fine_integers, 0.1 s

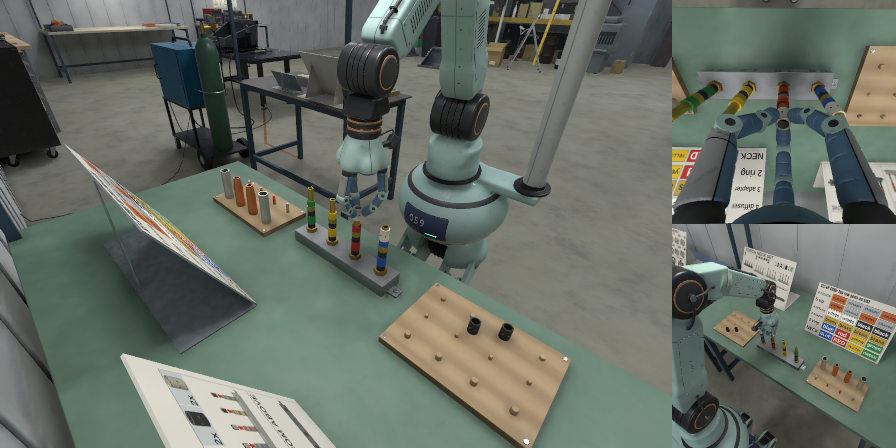R 402 38 154, 1 0 -100, 49 87 0, 13, tips 0 -15 146, 11 7 146, -13 7 146. Base. Camera 833 404 496, -59 -58 -56, -71 70 2
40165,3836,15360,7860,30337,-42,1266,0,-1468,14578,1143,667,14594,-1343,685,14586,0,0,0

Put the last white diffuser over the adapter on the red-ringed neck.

40165,3836,14807,7859,30327,-35,3,0,-567,14168,-186,8,13819,-114,-74,13885,-6,-17,0
